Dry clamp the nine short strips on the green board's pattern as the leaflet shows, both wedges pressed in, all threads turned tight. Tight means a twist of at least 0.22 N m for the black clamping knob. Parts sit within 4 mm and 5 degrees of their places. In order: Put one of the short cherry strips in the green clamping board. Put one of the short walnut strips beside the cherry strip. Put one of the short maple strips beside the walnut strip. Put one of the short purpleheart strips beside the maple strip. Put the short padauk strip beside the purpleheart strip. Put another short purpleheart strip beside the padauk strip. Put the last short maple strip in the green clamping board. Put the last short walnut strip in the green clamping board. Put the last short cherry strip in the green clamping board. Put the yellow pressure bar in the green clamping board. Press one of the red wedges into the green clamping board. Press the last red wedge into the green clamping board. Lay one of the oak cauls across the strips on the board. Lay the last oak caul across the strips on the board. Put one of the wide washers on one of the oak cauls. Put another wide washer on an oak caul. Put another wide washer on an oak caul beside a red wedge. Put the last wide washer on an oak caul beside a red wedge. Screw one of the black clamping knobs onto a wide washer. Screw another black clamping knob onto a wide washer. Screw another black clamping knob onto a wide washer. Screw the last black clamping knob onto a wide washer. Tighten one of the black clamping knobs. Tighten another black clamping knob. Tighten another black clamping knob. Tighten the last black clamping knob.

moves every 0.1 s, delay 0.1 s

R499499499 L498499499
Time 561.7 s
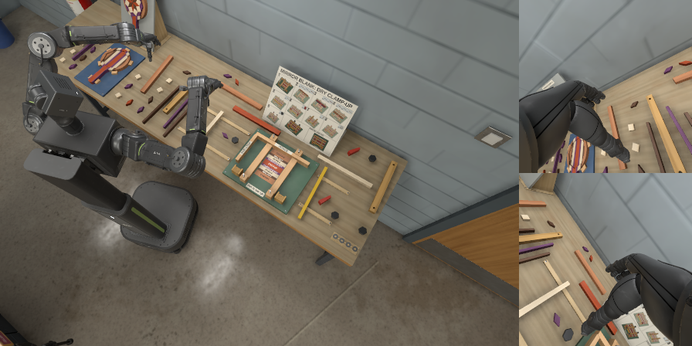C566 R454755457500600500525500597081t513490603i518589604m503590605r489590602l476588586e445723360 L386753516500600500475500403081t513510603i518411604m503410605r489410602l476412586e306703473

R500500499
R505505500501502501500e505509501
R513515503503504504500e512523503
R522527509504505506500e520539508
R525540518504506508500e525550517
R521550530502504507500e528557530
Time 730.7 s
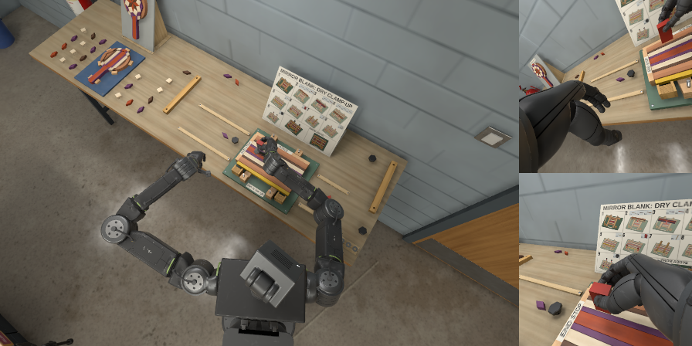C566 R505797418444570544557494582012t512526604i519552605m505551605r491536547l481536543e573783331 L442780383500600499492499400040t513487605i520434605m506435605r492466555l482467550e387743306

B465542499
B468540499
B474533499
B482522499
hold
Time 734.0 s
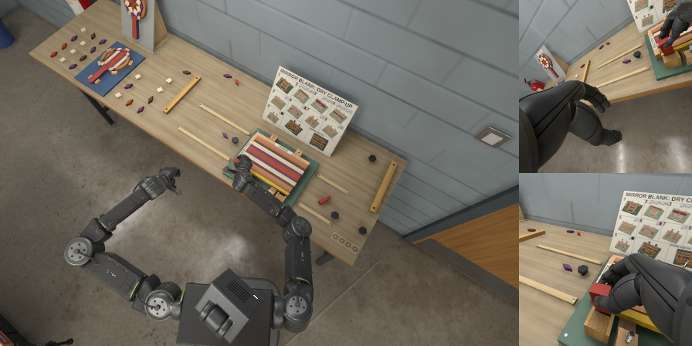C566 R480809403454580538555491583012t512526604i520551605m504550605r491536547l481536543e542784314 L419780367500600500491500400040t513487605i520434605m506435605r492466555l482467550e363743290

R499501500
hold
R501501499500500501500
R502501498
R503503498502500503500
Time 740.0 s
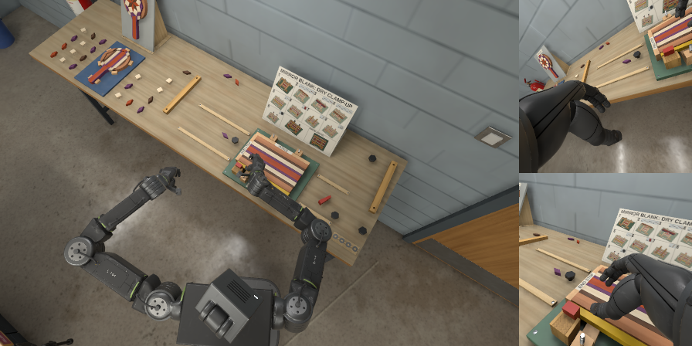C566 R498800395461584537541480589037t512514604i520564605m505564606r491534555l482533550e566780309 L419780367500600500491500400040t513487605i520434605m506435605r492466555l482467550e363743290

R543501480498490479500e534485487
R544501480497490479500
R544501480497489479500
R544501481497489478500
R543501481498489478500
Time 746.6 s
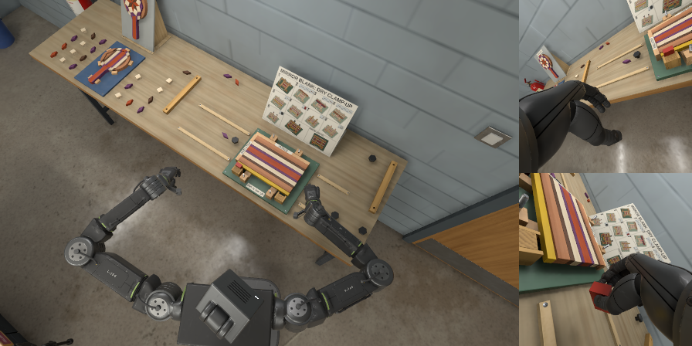C566 R560810363514596526493475597013t513527604i519552605m505551604r492535547l482535543e605765272 L419780367500600500491500400040t513487605i520434605m506435605r492466555l482467550e363743290

R483489501501510521500
R483488502502510521500
R482489502502510521500
R482490501502510520500
R482490501502510520500
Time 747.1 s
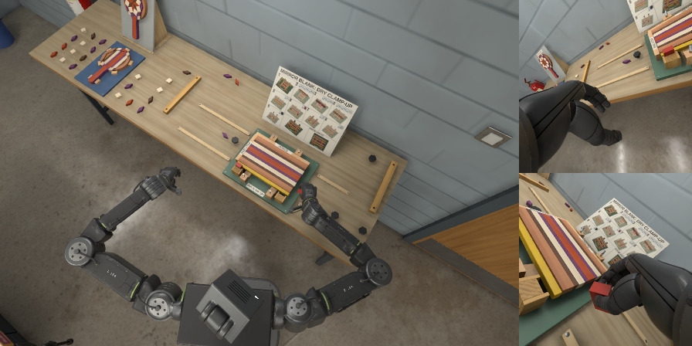C566 R552806364490596528513474596013t513527604i519552605m505551604r492535547l482535543e605767273 L419780367500600500491500400040t513487605i520434605m506435605r492466555l482467550e363743290

R482490501502510520500e497503505
R482489501502510520500e497503505
R482489501502510520500e497504505
R482490501502510521500e496507505
R482490501502510521500e495508506
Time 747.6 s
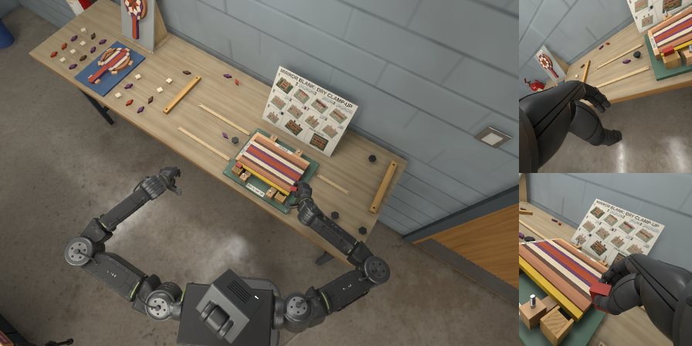C566 R543802365467588533535479591013t513527604i519552605m505551604r492535547l482535543e603768275 L419780367500600500491500400040t513487605i520434605m506435605r492466555l482467550e363743290

R482490501501510521500e495508506
R482490501502510520500e494509507
R482491501502509519500
R488494500501507514500
hold
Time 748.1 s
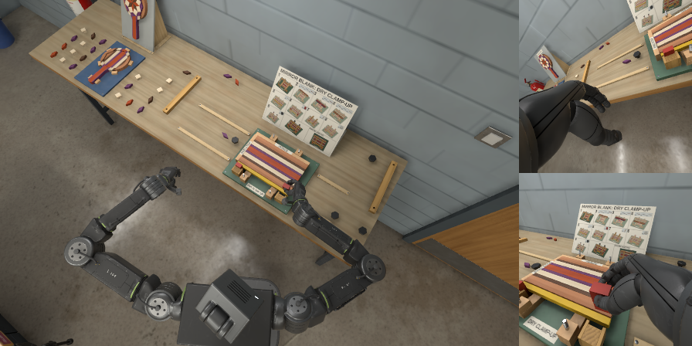C566 R534797367446573543555491583013t513527604i519552605m505551604r492535547l482535543e601772277 L419780367500600500491500400040t513487605i520434605m506435605r492466555l482467550e363743290

hold
hold
R500499499
R499501499500500499500t500514495i500493498m500493497r500501499
R497509499499499495500t501521492i499489497m500490496
R495518500496499491500t501522491m500489495
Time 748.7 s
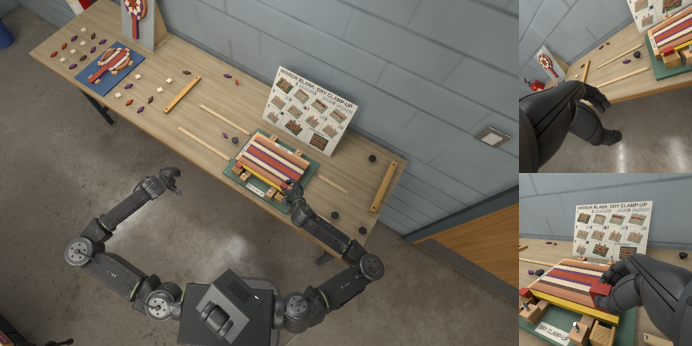C566 R533797367445571544557494582012t512527604i520552605m505551604r492536547l482535542e601773278 L419780367500600500491500400040t513487605i520434605m506435605r492466555l482467550e363743290

R494525500495499489500t502523491i498489497m499488495
R493527500494500488500i498488496
R495521500
R497514499
R500507499t504524490
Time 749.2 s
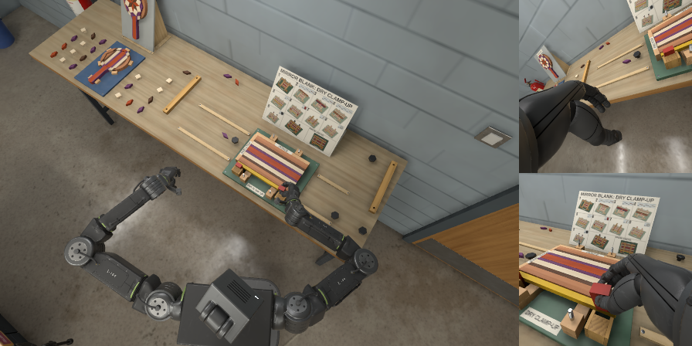C566 R531807367455581538555491583012t511527604i519551605m504551605r492536547l482535542e597777283 L419780367500600500491500400040t513487605i520434605m506435605r492466555l482467550e363743290

hold
hold
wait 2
R500500499
R500501499499501500500
R500502499499502501500
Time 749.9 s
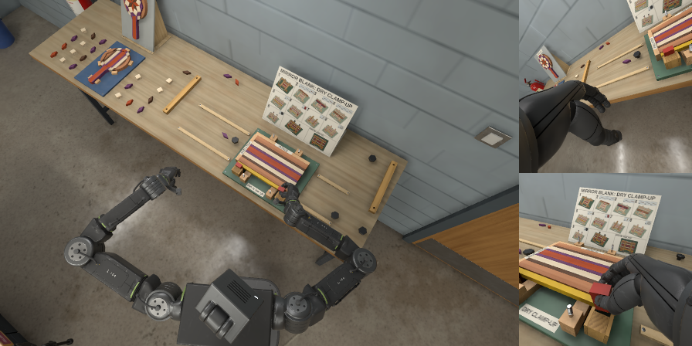C566 R531808367455581538555491583012t511527604i519551605m504551605r492536547l482535542e597777283 L419780367500600500491500400040t513487605i520434605m506435605r492466555l482467550e363743290

R500502499
R500502500
R499502500
R498501500
hold
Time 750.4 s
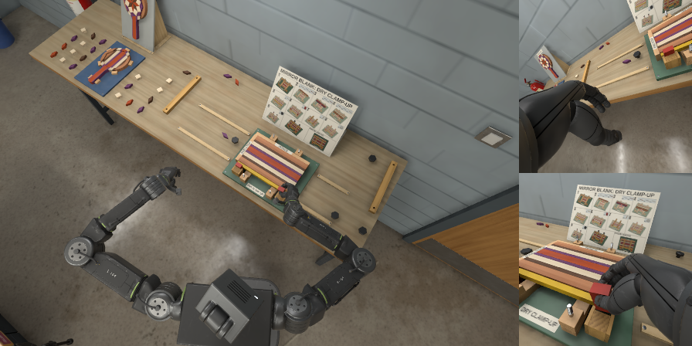C566 R531810367455581538556492582012t511527604i519551605m504551605r492536547l482535542e596778283 L419780367500600500491500400040t513487605i520434605m506435605r492466555l482467550e363743290

R500500499
R501501499501500501500
R502503498502500502500
R504504497503500504500
R505505496504500506500
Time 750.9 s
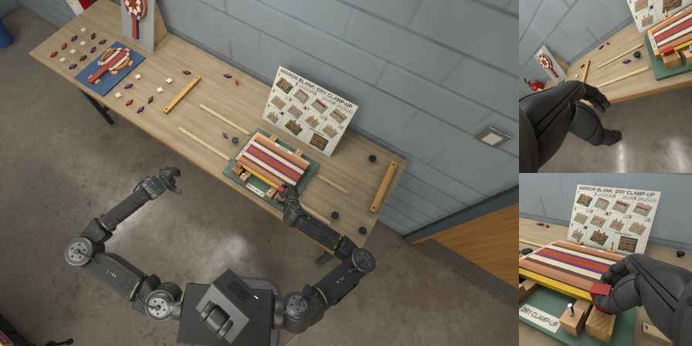C566 R531810367454580539557492582012t511527604i519551605m504551605r492536547l482535542e597779282 L419780367500600500491500400040t513487605i520434605m506435605r492466555l482467550e363743290

R506505496504500507500
R505506496505500507500
R504506497505500507500e505502490
R503507497
R502506498
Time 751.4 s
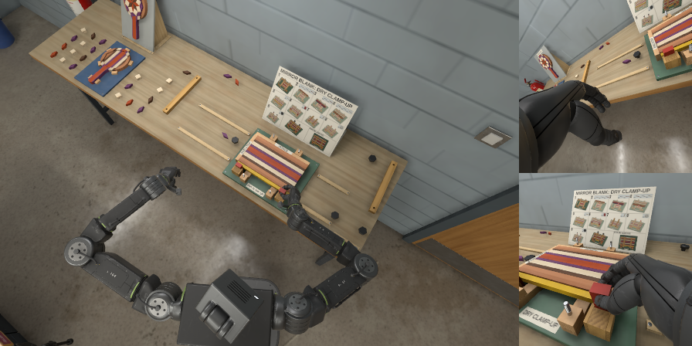C566 R533813366447573544557492582012t511527604i519551605m504551605r492536547l482535542e599780277 L419780367500600500491500400040t513487605i520434605m506435605r492466555l482467550e363743290

R501507499501500501500
R501507499
R500507499
R500506499
R500506500
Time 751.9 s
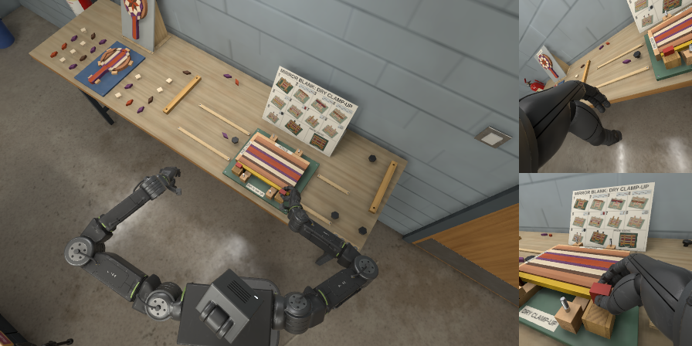C566 R533816366446571545557492582012t511527604i519551605m504551605r492536547l482535542e599781276 L419780367500600500491500400040t513487605i520434605m506435605r492466555l482467550e363743290

R500506500
R500507499t505524490i498487495
R500507499
R500506499
R500504499
